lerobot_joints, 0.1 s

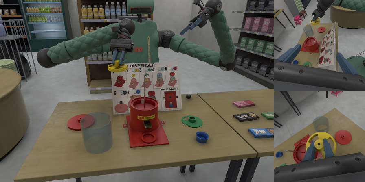R joints 83 58 -62 128 -126 116 88, 695 -337 327, 56 -41 -72, -59 -81 0, 24. L joints 68 36 -28 120 -77 85 -29, 632 77 456, 9 -81 -58, -93 14 -34, 110. Torso joints 541. Camera 1517 -506 556, -86 28 -42, 31 95 -1
{"right_j1.pos": 83.2, "right_j2.pos": 57.9, "right_j3.pos": -62.2, "right_j4.pos": 128.4, "right_j5.pos": -126.5, "right_j6.pos": 115.8, "right_j7.pos": 88.2, "right_grip.pos": 22, "left_j1.pos": 68.1, "left_j2.pos": 36.2, "left_j3.pos": -28.2, "left_j4.pos": 119.8, "left_j5.pos": -76.9, "left_j6.pos": 85.4, "left_j7.pos": -28.8, "left_grip.pos": 100, "t1.pos": 541.3}

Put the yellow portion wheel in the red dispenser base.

{"right_j1.pos": 92.2, "right_j2.pos": 55.7, "right_j3.pos": -72.8, "right_j4.pos": 127.0, "right_j5.pos": -122.3, "right_j6.pos": 115.7, "right_j7.pos": 96.3, "right_grip.pos": 13, "left_j1.pos": 67.9, "left_j2.pos": 36.3, "left_j3.pos": -28.3, "left_j4.pos": 119.9, "left_j5.pos": -76.9, "left_j6.pos": 85.2, "left_j7.pos": -28.9, "left_grip.pos": 100, "t1.pos": 543.7}
